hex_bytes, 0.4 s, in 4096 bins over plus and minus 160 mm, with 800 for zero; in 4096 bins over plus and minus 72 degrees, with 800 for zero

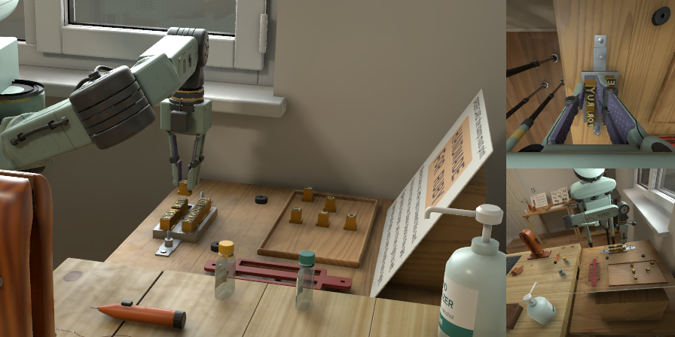R -107 510 1500, 0 100 0, 97 0 -23, 18. Base. Camera 585, 1 31 95, 100 -4 0

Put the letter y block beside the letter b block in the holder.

7FF8019098018007EBE26800800800
